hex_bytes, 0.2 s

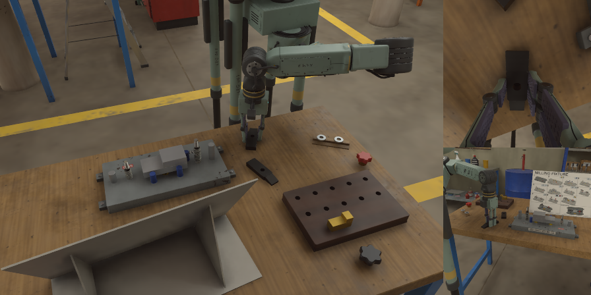R 80 711 901, 0 100 0, -99 0 16, 32. Base. Camera 731, -2 65 76, 100 2 0

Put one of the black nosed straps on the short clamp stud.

8348366E78007FD81ED5C800800800
